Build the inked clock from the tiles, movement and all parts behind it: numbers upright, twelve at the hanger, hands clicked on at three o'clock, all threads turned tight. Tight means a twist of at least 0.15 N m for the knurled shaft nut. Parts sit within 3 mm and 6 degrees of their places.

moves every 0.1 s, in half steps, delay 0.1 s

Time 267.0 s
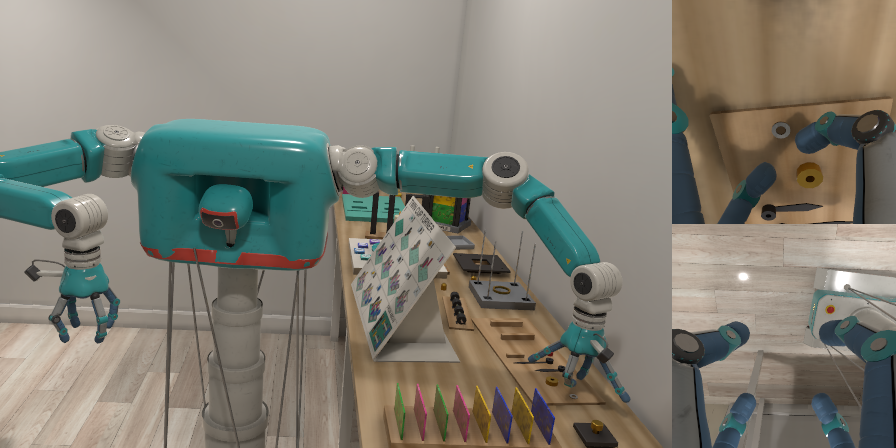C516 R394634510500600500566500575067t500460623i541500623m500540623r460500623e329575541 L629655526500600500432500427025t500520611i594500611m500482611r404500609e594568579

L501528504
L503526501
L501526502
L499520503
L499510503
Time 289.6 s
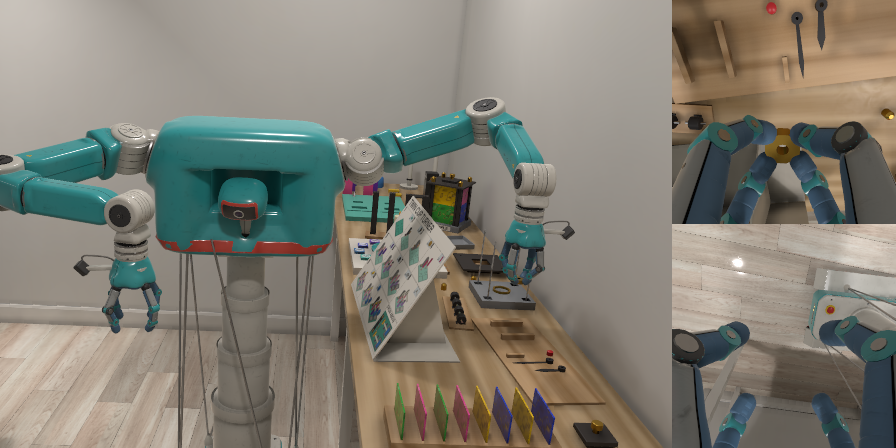C516 R411634522500600500554500584067t500460623i541500623m500540623r460500623e343575544 L604612569500600499581500442019t500515623i516500623m500483623r484500623e592539637

L472450546503428501500e471456543
L481462535500446500500e476468532
L490480519500470500500
hold
L501498502
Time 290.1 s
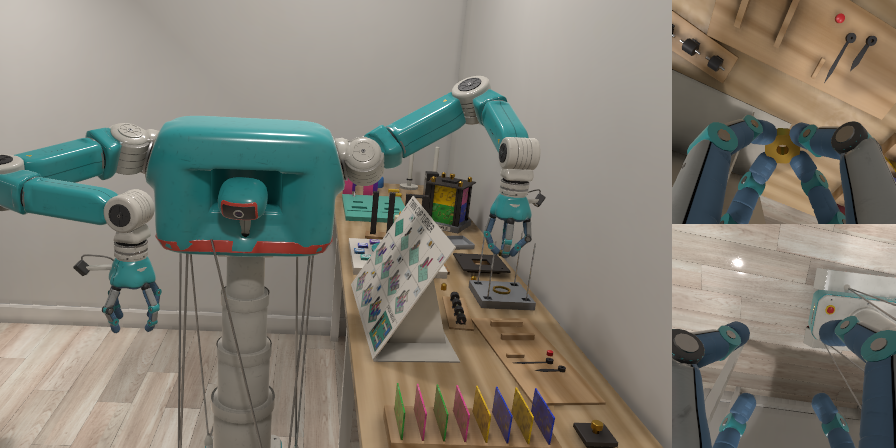C516 R411634522500600500554500584067t500460623i541500623m500540623r460500623e343575544 L599604576500600500598500480019t500515623i516500623m500483623r484500623e587531644

hold
hold
B495500503
B485500510
B474500521
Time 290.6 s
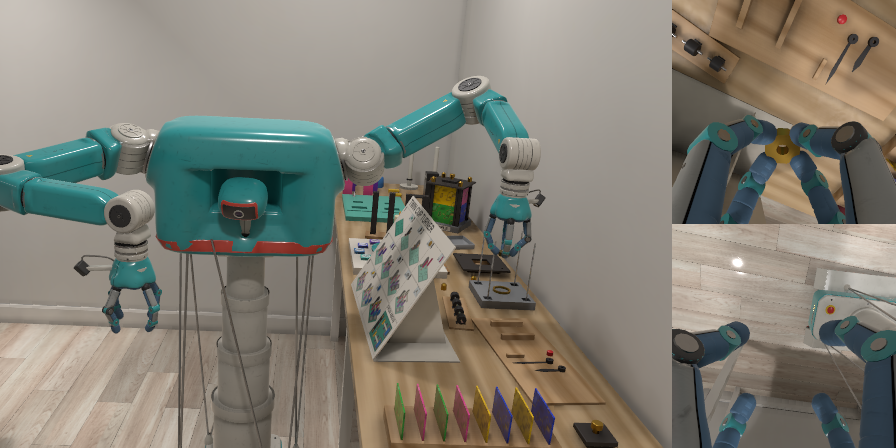C516 R411634523500600501554500584067t500460623i541500623m500540623r460500623e343575545 L599604577500600500598500480019t500515623i516500623m500483623r484500623e587531645

B464499530
R502496506 L499496509 B455500538
B447500543
L499498503500498500500 B441500552
B436500558
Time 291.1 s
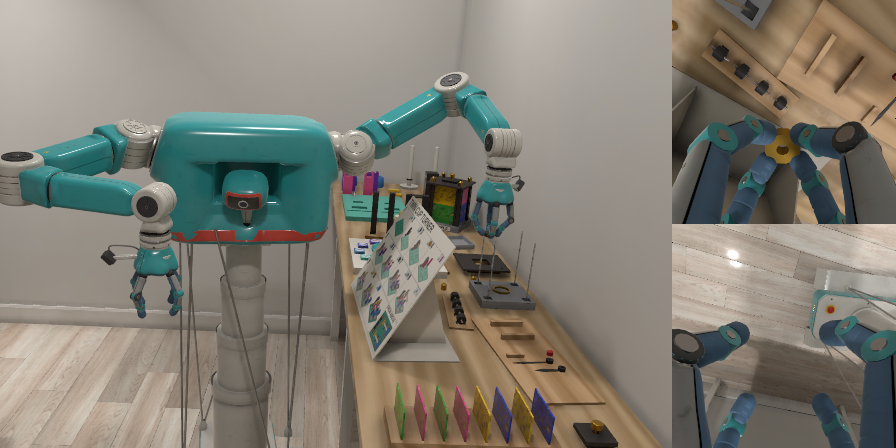C516 R418634543500600500545500589067t500460623i541500623m500540623r460500623e347575556 L599604617500600500600500491019t500515623i516500623m500483623r484500623e580531678

L500496504 B434501561
B434501566
R501498497 B436500571
B440500570
B446500566
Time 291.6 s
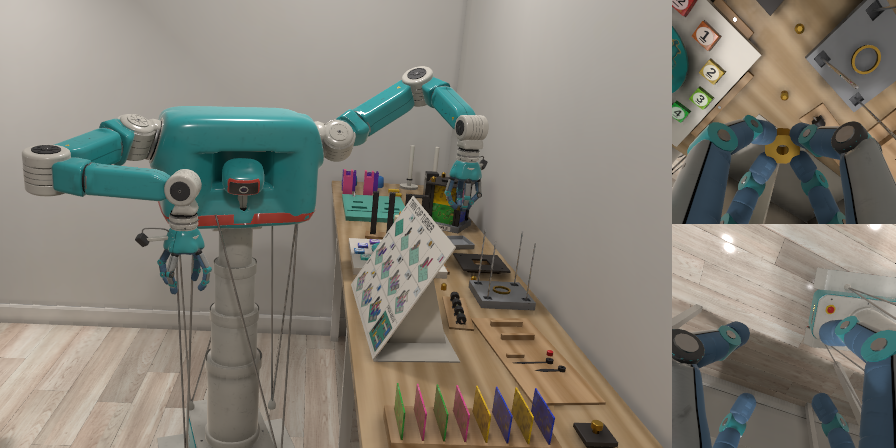C516 R425634576500600500529500596067t500460623i541500623m500540623r460500623e353575578 L591604680500600500600500508019t500515623i516500623m500483623r484500623e560531742

B454501560
B463501553
B473501545
R499500498 B484501536
hold
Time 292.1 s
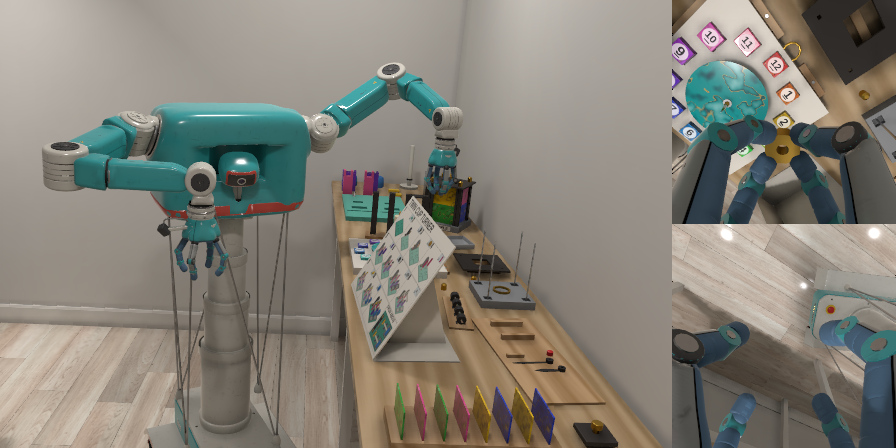C516 R430634592500600500519500598067t500460623i541500623m500540623r460500623e357575586 L583604713500600500598500519019t500515623i516500623m500483623r484500623e547531769

R501500497 L502500495
R499498496 L500498494
R494496502 L497496499
hold
hold
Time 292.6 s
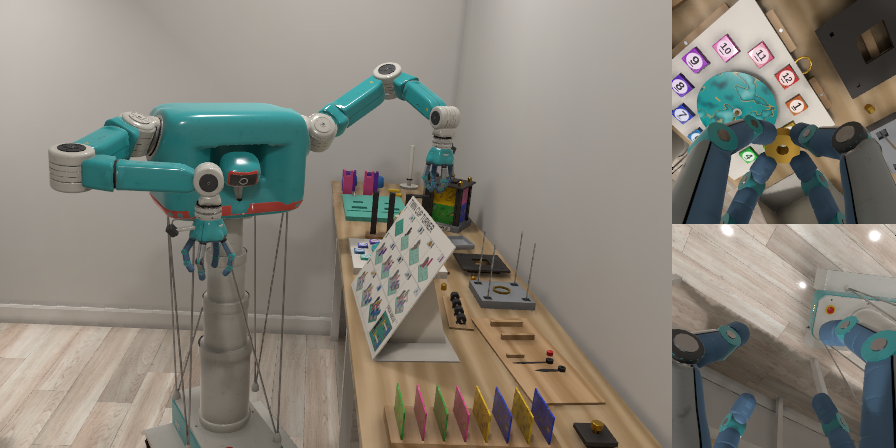C516 R432634593500600500516500599067t500460623i541500623m500540623r460500623e361575585 L583604718500600500598500522019t500515623i516500623m500483623r484500623e544531775

hold
Li488499494r513499493
hold
hold
L485512499500486500500 B500500500
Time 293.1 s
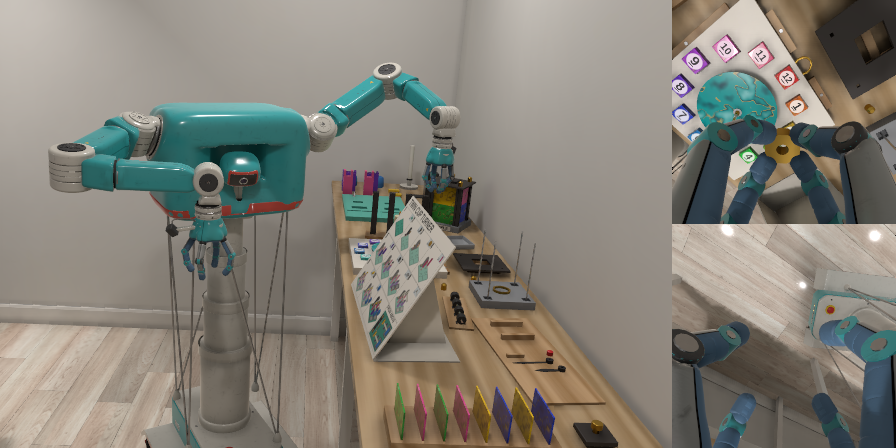C516 R433634593500600500516500599067t500460623i541500623m500540623r460500623e361575585 L583604718500600500598500522019t500515623i517500623m500483623r484500623e544531775

L469530497500468500500
L450550497500450500500
L438564495500436500500
L431572493500426500500
L430574494498424501500
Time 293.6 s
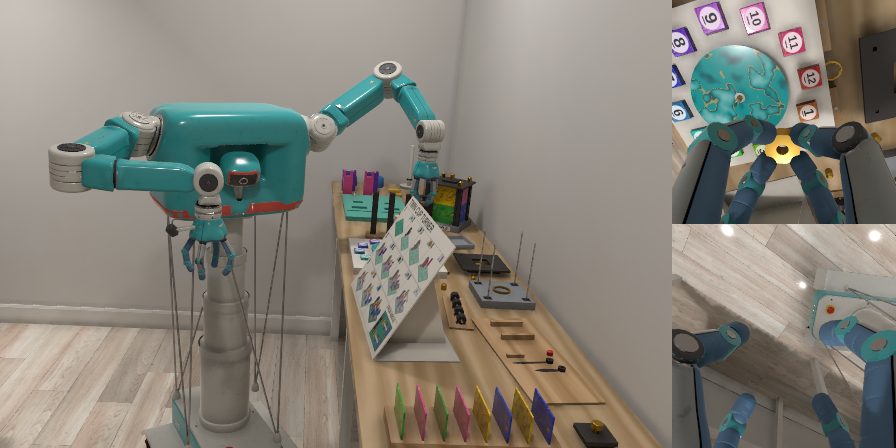C516 R433634593500600500516500599067t500460623i541500623m500540623r460500623e361575585 L570619716501600500576499565019t500515623i517500623m500483623r484500623e544530774

L428574495499426503500
L434572494501432502500
L457564494500454500500
L480550497498478501500
L494528500500492500500
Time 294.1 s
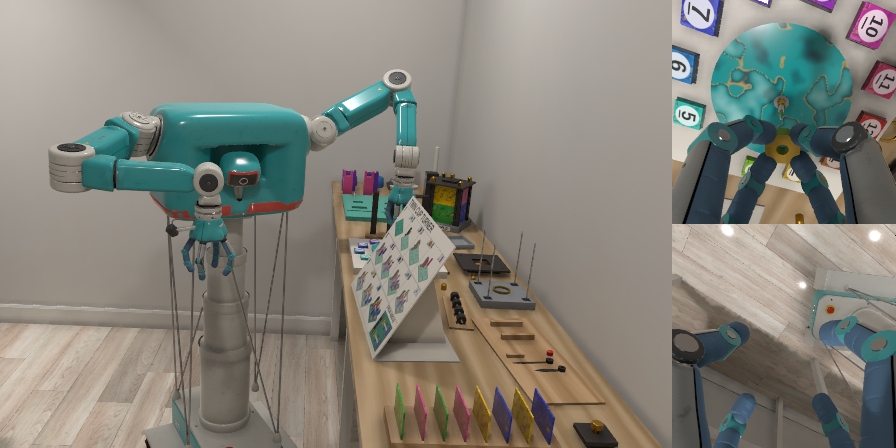C516 R433634592500600500516500599067t500460623i541500623m500540623r460500623e361575585 L557636714500600500538500592019t500515623i517500623m500483623r484500623e550536770

hold
hold
hold
Li488499494r512499494
hold
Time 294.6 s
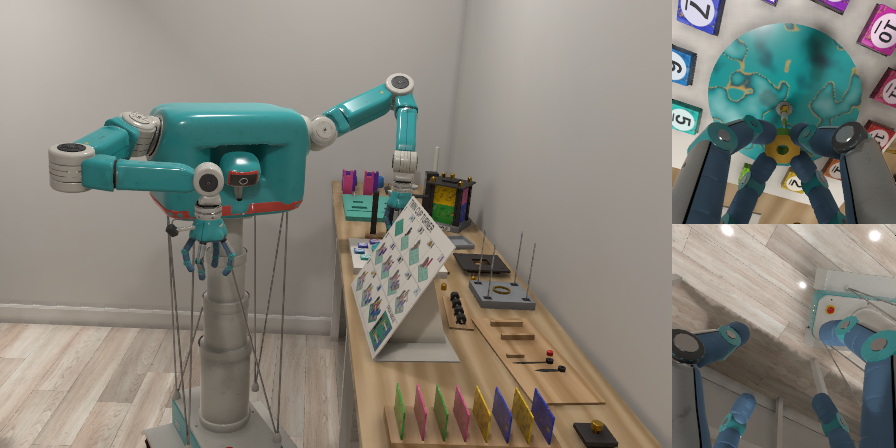C516 R433634593500600500516500599067t500460623i541500623m500540623r460500623e361575585 L556639715500600500536500593019t500515623i517500623m500483623r484500623e552539770

L501498502
hold
hold
hold
L498508505
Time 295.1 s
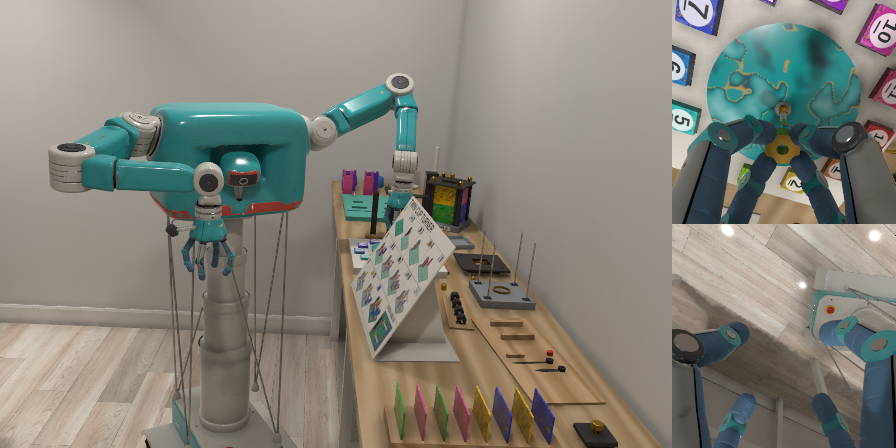C516 R433634593500600500516500599067t500460623i541500623m500540623r460500623e361575585 L557639715500600500536500593019t500515623i517500623m500483623r484500623e552539770

L496518508
L498524505498500501500
L499524503
L498526501
L498526501
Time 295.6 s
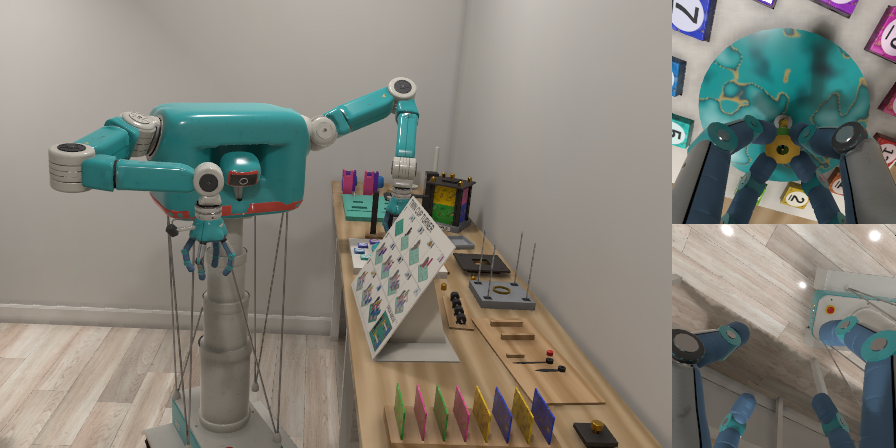C516 R433634593500600500516500599067t500460623i541500623m500540623r460500623e361575585 L556646716500600499536501593019t500515623i517500623m500483623r484500623e554544769

L501524502
L500520500
L498512501
hold
hold
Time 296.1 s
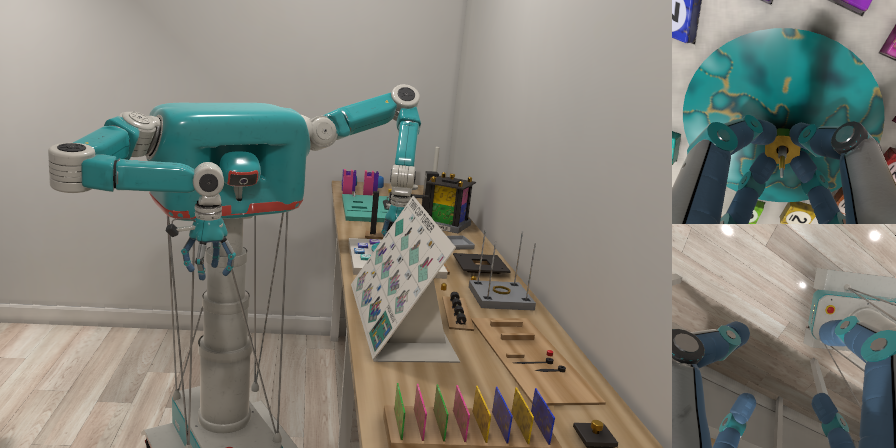C516 R433634593500600500516500599067t500460623i541500623m500540623r460500623e361575585 L556650716500600499536501593019t500515622i516500623m500483623r484500623e556548769

hold
L501500502500550500500
L501498502500600500500i488499495m501513494r512499494
L501500502499618498500i488499495m501513494r512499494
L501500502499620498500i488499495m501513494r512499494
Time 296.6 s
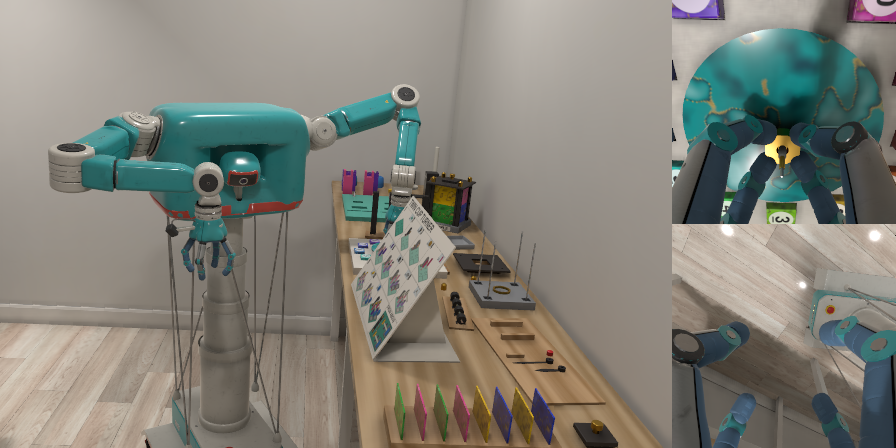C516 R433634592500600500516500599067t500460623i541500623m500540623r460500623e361575585 L556650715500600500574500567019t500515622i517500623m500483623r484500623e556548769

L499498503499620498500i488499494m501513494r512499494
L499500503499622498500i488499494m501513494r512499494
L499500503499622498500i488499494m501513494r513499494
L499498503499622498500i489499495m501513494r513499494
L501500502500620500500i489499495m501513494r513499494
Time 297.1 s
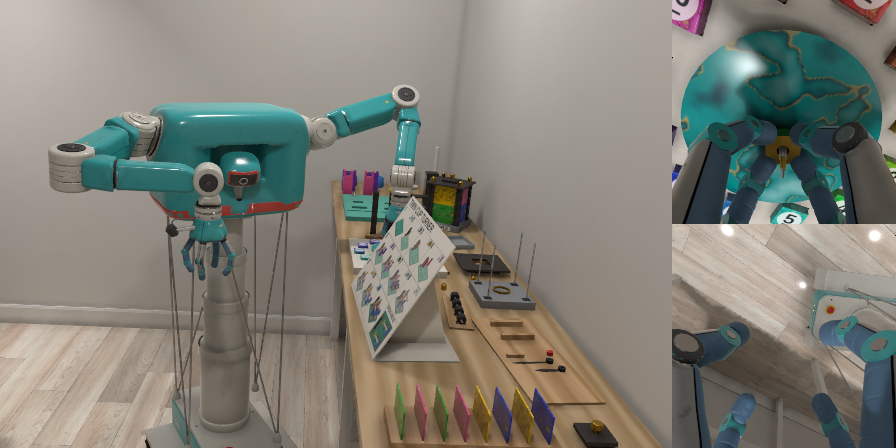C516 R433634592500600500516500599067t500460623i541500623m500540623r460500623e361575585 L556650715500600500588500452019t500515622i516500623m500483623r484500623e556548769

L501500502500620500500i489499495r513499494
L501498502497622499500i489499495m501513494r513499494
L501498502497622499500i489499495r513499494
L501500502499620498500i489499495r513499494
L501500502499620498500i488499495r513499494
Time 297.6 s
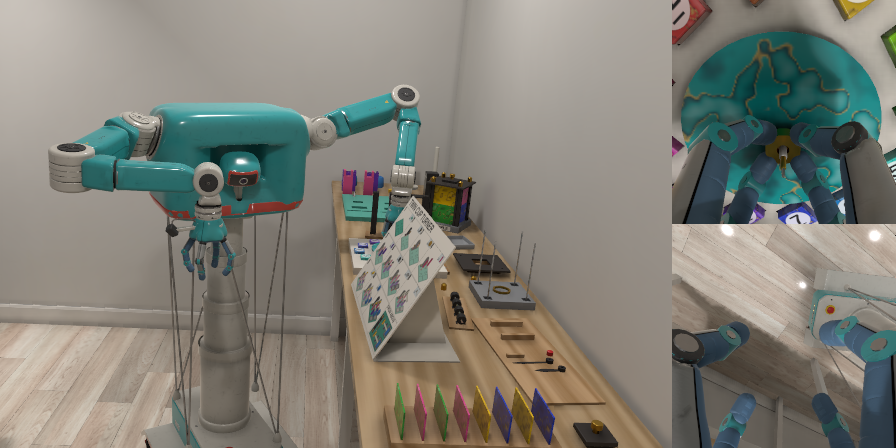C516 R433634592500600500516500599067t500460623i541500623m500540623r460500623e361575585 L556650715500600500495500400019t500515623i516500623m500483622r484500623e557548768

L501498502497620499500i489499495r513499494
L501498502497620499500i488499495r513499494
L501500502499622498500i488499494r513499494
L501500502499622498500i488499494r513499494
L501498502499620498500i488499494r512499494
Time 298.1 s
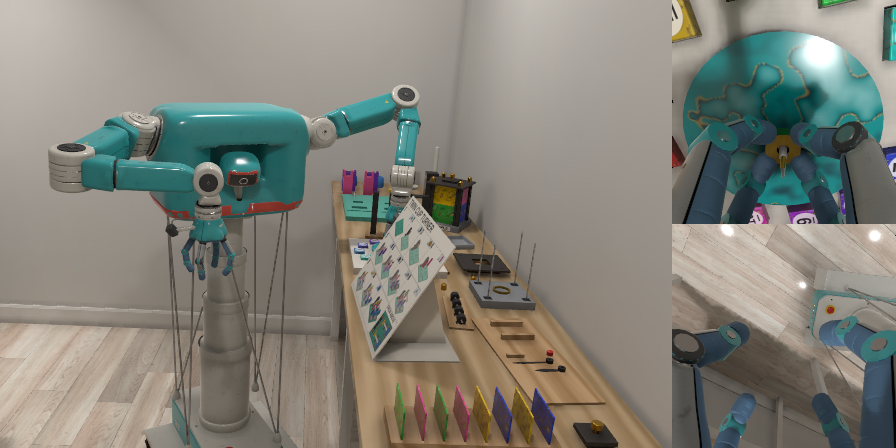C516 R433634592500600500516500599067t500460623i541500623m500540623r460500623e361575585 L556650716500600500408500461019t500515623i516500623m500483622r484500623e556548769

L501498502497620499500i488499494r512499494
L501500502498622501500i488499494r512499494
L500498500499622498500i488499494r512499494
L500498500499620498500
L500500500499620498500
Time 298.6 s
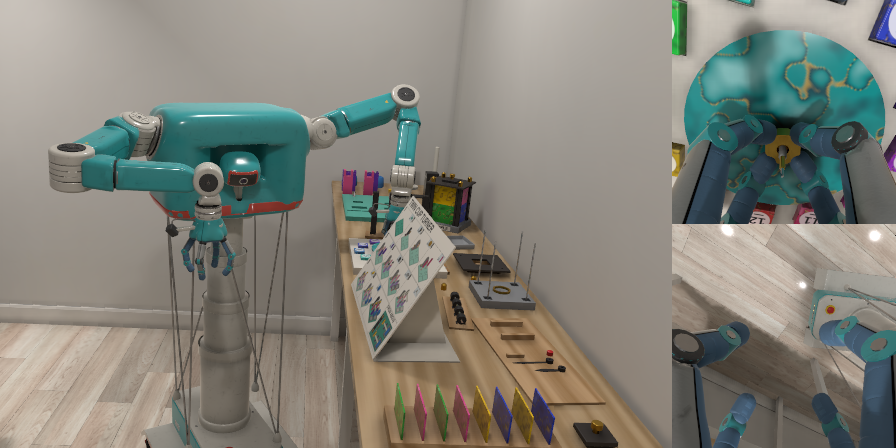C516 R433634593500600500516500599067t500460623i541500623m500540623r460500623e361575585 L556650716500600500425500566019t500515623i516500623m500483623r484500623e556548769

L500498500499622498500
L500498500499614498500
L500498500500572500500
hold
L500498500498504501500
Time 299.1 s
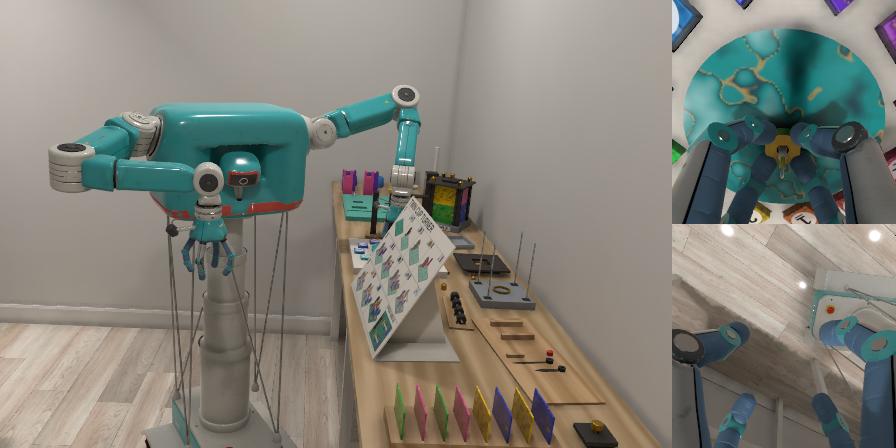C516 R433634593500600500516500599067t500460623i541500623m500540623r460500623e361575585 L556650716500600500491500600019t500515623i516500623m500483623r484500623e556548769

hold
L499498503500500500500
Lt500494497i491499496m500509496r509499496
L500498500500496500500t500498499i497500499m500503499r503500499
L500498500500484500500t500501500i501500500m500499500r499500500
L500498500500444500500t500502500i502500500m500498500r498500500
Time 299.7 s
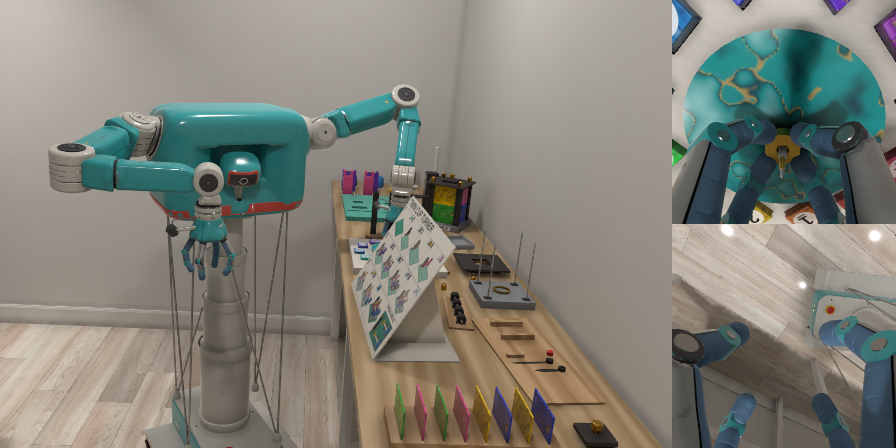C516 R433634593500600500516500599067t500460623i541500623m500540623r460500623e361575585 L556650716500600500489500599020t500516623i517500623m500483623r484500623e556548769

L500500500501404502500t500503500i503500500m500497500r497500500
L499500503501386502500t500504500i504500500m500496500r496500500
L499498503503380501500
L498496501503378501500t500503500m500498500r497500500
L500498500501378502500r498500500
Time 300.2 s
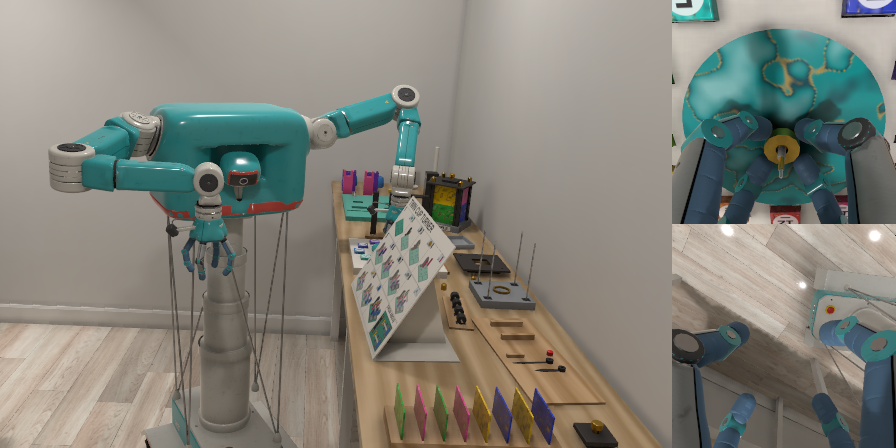C516 R433634593500600500516500599067t500460623i541500623m500540623r460500623e361575585 L556651716500600500414500552029t500521623i522500623m500478623r479500623e557548768

L501498502500380500500
L501498502500380500500t500501500r499500500
L498496501501380502500
L498496501501380502500
L501498502503378501500
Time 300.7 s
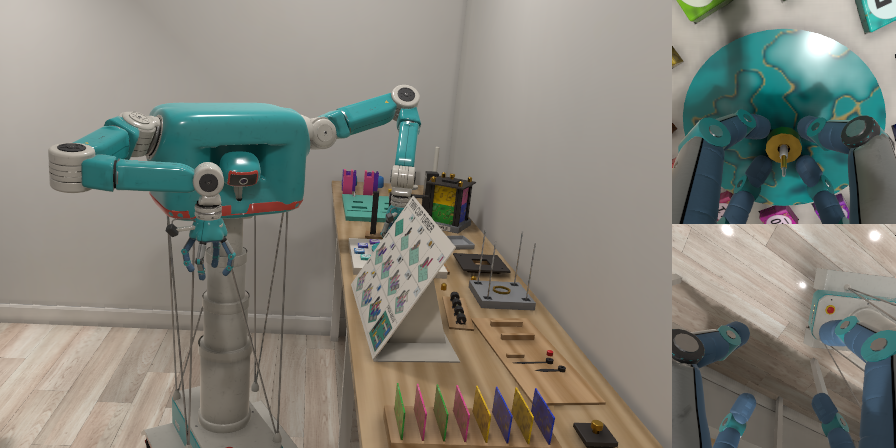C516 R433634593500600500516500599067t500460623i541500623m500540623r460500623e361575585 L556650715500600500416499446031t500522623i522500623m500478623r478500623e556548769

L500498500503378501500m500499500
L498498501501380502500
L498498501500380500500
L499498503500380500500
L501498502501380502500
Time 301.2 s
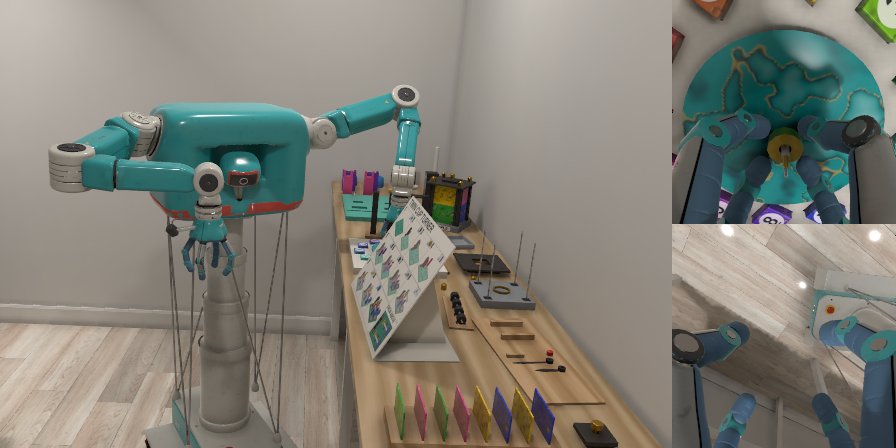C516 R433634593500600500516500599067t500460623i541500623m500540623r460500623e361575585 L556650715500600500512500401032t500522623i522500623m500477623r478500623e556548769

L500498500501378502500
L500498500503380501500
L498496501503378501500
L498496501501378502500
L498498501501380502500
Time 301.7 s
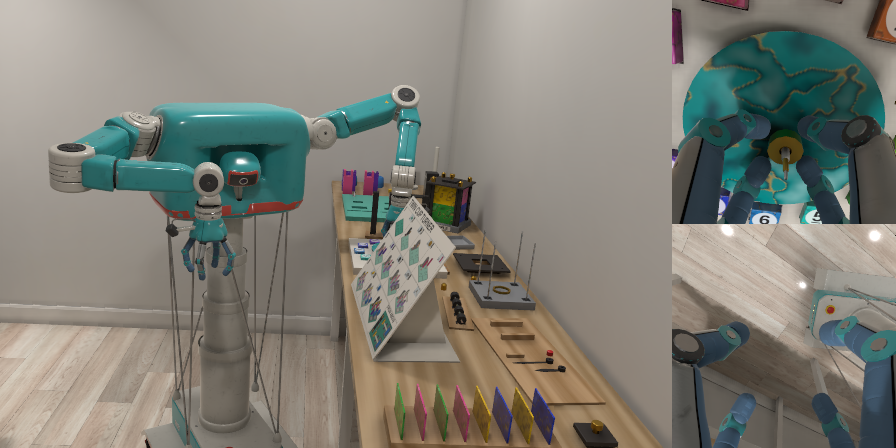C516 R433634592500600500516500599067t500460623i541500623m500540623r460500623e361575585 L556650715500600500595500468032t500522623i522500623m500477623r478500623e556548769

L501498502501380502500
L501498502503380501500
L501498502503380501500
L498498501501378502500
L498498501500386500500
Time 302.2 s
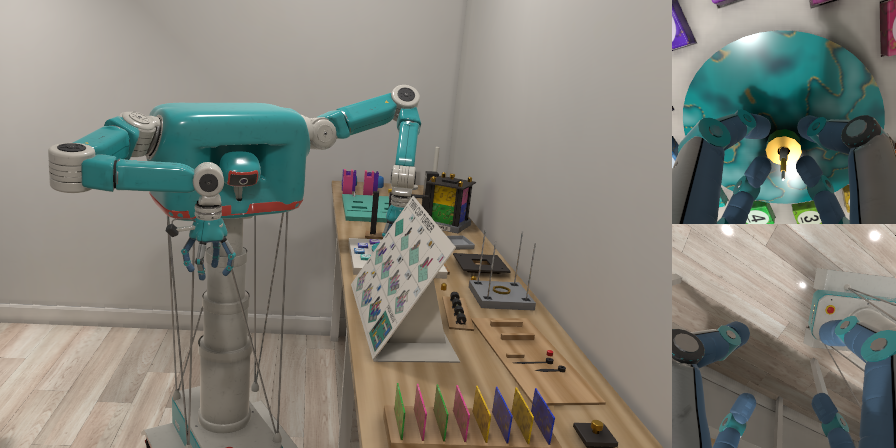C516 R433634592500600500516500599067t500460623i541500623m500540623r460500623e361575585 L556651716500600500571500571032t500522623i522500623m500477623r478500623e556548769

L498498501500428500500
L500498500500474500500
hold
hold
L501496502500502500500t500496500i496500500m500504500r504500500
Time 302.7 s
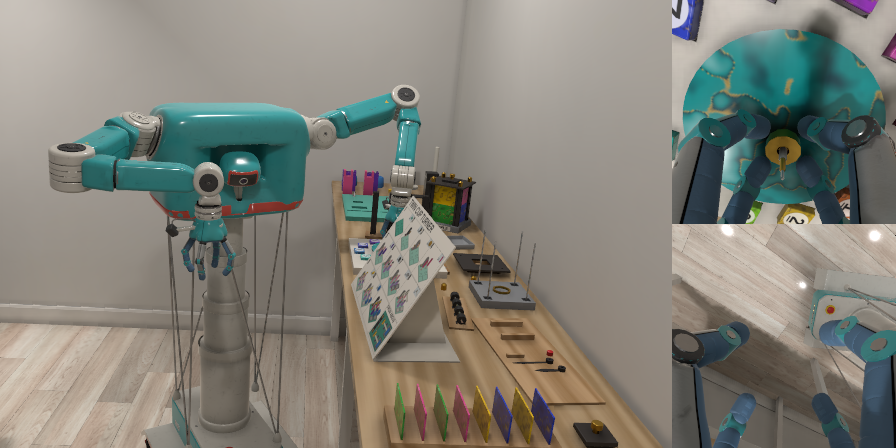C516 R433634593500600500516500599067t500460623i541500623m500540623r460500623e361575585 L556651715500600500534500594032t500522623i522500623m500477623r478500623e556548769

L499496503500506500500i495500500m500505500r505500500
L498498501500516500500t500496500i495500500r505500500
L500498500500534500500t500496500i494500500m500505500r505500500
L500498500500568500500t500496500i494500500m500505500r501500500
L501498502499600498500t500496501i499500500m500501500
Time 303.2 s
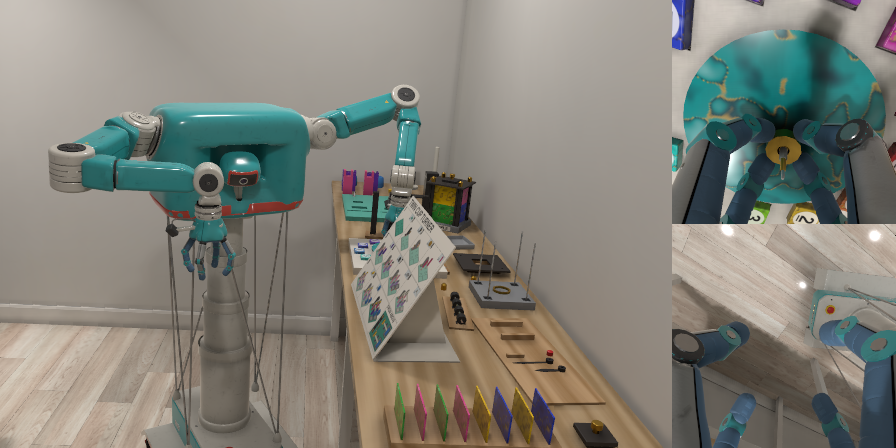C516 R433634592500600500516500599067t500460623i541500623m500540623r460500623e361575585 L556650715500600500552500586023t500517623i518500624m500481623r482500624e556548768

L501498502497614499500t500499500i497500499m500502499r502500499
L500498500497618499500t500497498i492500496m500507497r509500497
L500498500499620498500t500494496i487500494m500513494r514500494
L500498500499620498500t500491495i485500492m500515493r515500493
L500498500499618498500t500493496i487500493m500512494r512500494
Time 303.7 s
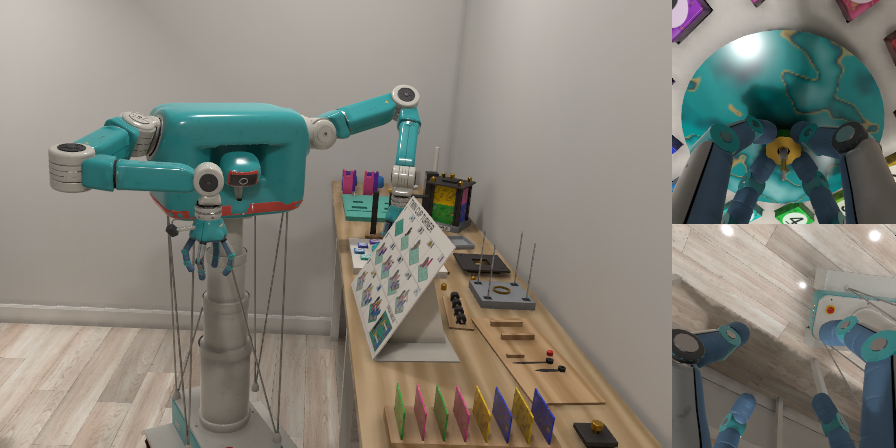C516 R433634593500600500516500599067t500460623i541500623m500540623r460500623e361575585 L556651715500600500600500496019t500516623i516500624m500483623r484500623e557548768

L500496500497618499500t500495497i490500495m500510495r510500495
L500496500497618499500
L501496502499620498500t500495498
L499498503499620498500m500509496
L499498503499620498500
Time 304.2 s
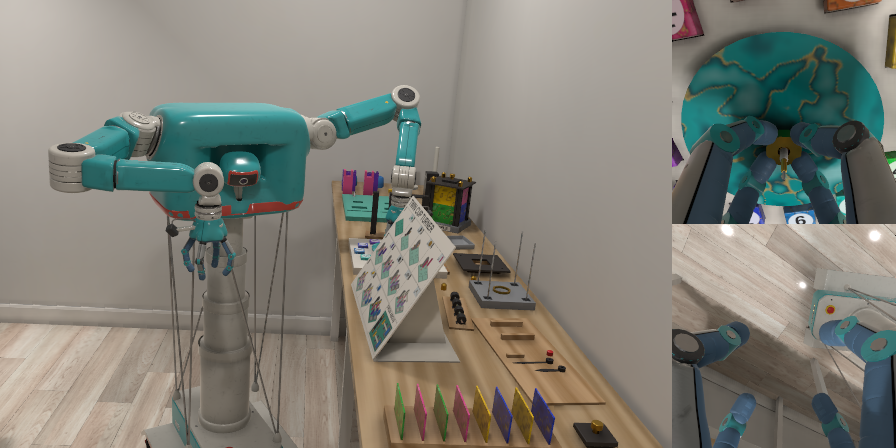C516 R433634592500600500516500599067t500460623i541500623m500540623r460500623e361575585 L556651715500600500542500409019t500516622i516500623m500483623r483500623e557548768

L501498502497618499500
L501496502497618499500
L501496502499618498500
L500498500499620498500t500494497i489500495m500510495r511500495
L500498500499620498500i490500496m500509496r510500496
